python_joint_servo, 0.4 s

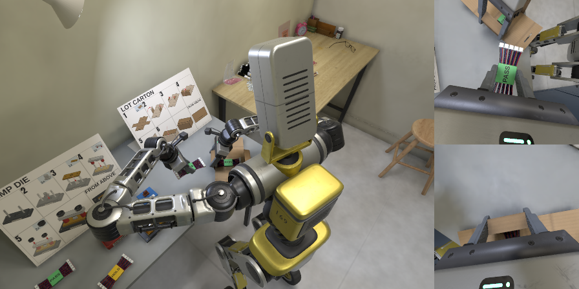R joints 58 25 -77 113 -128 75 25, 397 29 46, 24 38 -89, 84 -54 0, 69. L joints 99 72 -101 126 -68 64 -45, 339 173 150, -3 -50 -86, -100 6 0, 39. Torso joints 363. Base. Camera -273 435 991, 57 -37 -74, -56 -83 -1
right.servo_j([1.016, 0.435, -1.335, 1.965, -2.237, 1.317, 0.436])
right.gripper.move(0.069)
left.servo_j([1.726, 1.251, -1.767, 2.202, -1.193, 1.109, -0.789])
left.gripper.move(0.039)
torso.move(0.363)
base.move(0.000, 0.000, 0.000)

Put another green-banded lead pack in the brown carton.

right.servo_j([1.061, 0.394, -1.349, 1.854, -2.045, 1.236, 0.060])
right.gripper.move(0.060)
left.gripper.move(0.026)
